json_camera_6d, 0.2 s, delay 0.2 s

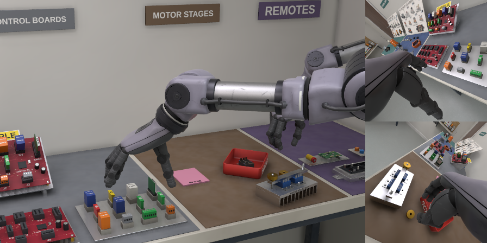R 288 60 1472, -1 95 33, -90 13 -42, 36, tips 15 22 124, 23 72 125, 5 72 125, -11 40 66, -27 38 60. L -80 116 1062, -2 95 32, 99 7 -16, 96, tips 15 12 123, 26 -105 124, 5 -106 125, -16 -106 122, -40 -102 103. Base. Camera 1483, 2 -95 -32
{"right": {"position": [0.288, 0.060, 1.472], "rotation": [0.435, 0.299, -0.849, -0.900, 0.130, -0.415], "gripper": 0.036, "thumb": [0.015, 0.022, 0.124], "index": [0.023, 0.072, 0.125], "middle": [0.005, 0.072, 0.125], "ring": [-0.011, 0.040, 0.066], "little": [-0.027, 0.038, 0.060]}, "left": {"position": [-0.080, 0.116, 1.062], "rotation": [0.171, -0.309, 0.935, 0.985, 0.072, -0.156], "gripper": 0.096, "thumb": [0.015, 0.012, 0.123], "index": [0.026, -0.105, 0.124], "middle": [0.005, -0.106, 0.125], "ring": [-0.016, -0.106, 0.122], "little": [-0.040, -0.102, 0.103]}, "base": [0.000, 0.000, 0.000]}

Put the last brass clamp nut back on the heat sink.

{"right": {"position": [0.287, 0.115, 1.493], "rotation": [0.474, 0.283, -0.834, -0.880, 0.138, -0.454], "gripper": 0.036, "thumb": [0.015, 0.022, 0.124], "index": [0.023, 0.072, 0.125], "middle": [0.005, 0.072, 0.125], "ring": [-0.011, 0.040, 0.066], "little": [-0.027, 0.038, 0.060]}, "left": {"position": [-0.080, 0.116, 1.061], "rotation": [0.171, -0.309, 0.936, 0.985, 0.071, -0.157], "gripper": 0.096, "thumb": [0.015, 0.012, 0.123], "index": [0.026, -0.105, 0.124], "middle": [0.005, -0.106, 0.125], "ring": [-0.016, -0.106, 0.122], "little": [-0.040, -0.102, 0.103]}, "base": [0.000, 0.000, 0.000]}
